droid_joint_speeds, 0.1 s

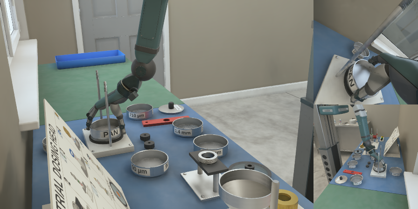R joints 24 97 70 -28 1, 597 -217 50, 7 -2 -100, 91 -41 7, 96, tips 14 -7 124, 22 108 122, 4 107 125. Torso joints 980. Base. Camera 649 832 494, -19 -92 -33, -97 22 -4

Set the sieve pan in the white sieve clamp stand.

[0.00, 0.12, -0.14, -0.03, 0.03, 0.11, 0.000, 0.000, 0.000, 0.000, 0.000, 0.000, 0.000, 0.000, 0.000, 0.000, 0.000, 0.000, 0.00]
